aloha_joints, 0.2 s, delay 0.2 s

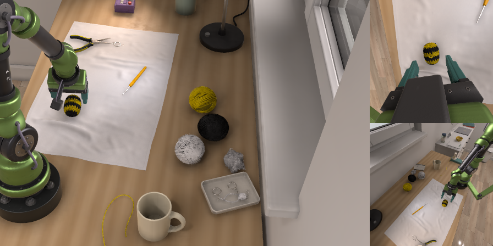R joints -13 0 12 147 33 22 -66, 241 161 77, 18 31 -93, 77 -63 -6, 68. Camera -251 -790 1061, 49 49 -72, 74 -67 5
[-0.221, 0.006, 0.209, 2.561, 0.578, 0.392, -1.156, 0.73]

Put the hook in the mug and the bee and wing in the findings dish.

[-0.221, 0.077, 0.222, 2.552, 0.697, 0.329, -1.243, 0.73]
